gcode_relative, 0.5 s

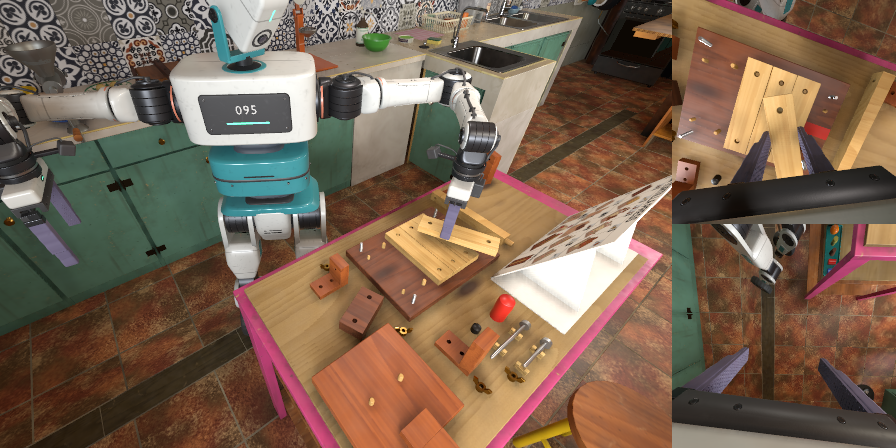R 340 -390 175, 0 0 -100, 92 40 0, 128. L 303 493 106, 0 1 -100, -84 54 0, 49. Base. Camera 882 137 678, -73 8 -68, 9 100 1

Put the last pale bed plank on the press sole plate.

T2 G91 G1 X27.6 Y-105.3 Z-4.3 A-0.1 B0.0 C-19.7 S39.4
